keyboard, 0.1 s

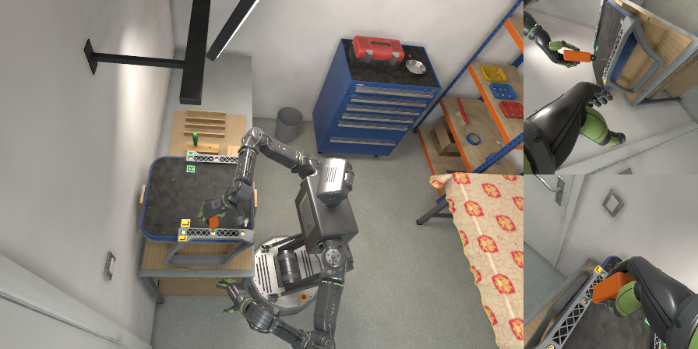R -30 1268 557, 0 100 2, -98 0 -20, 35, tips 6 23 123, 23 70 126, 6 77 125, -13 67 122, -27 68 109. L 39 1320 264, -58 81 -9, 13 -1 -99, 73, tips 15 -3 125, 21 -91 126, 4 -91 125, -13 -91 122, -27 -92 108. Base. Camera 2486, 11 84 53, 99 -13 0

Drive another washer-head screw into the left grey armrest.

R> x17 thumb 2 1 0 ring 0 -1 0 L> x1
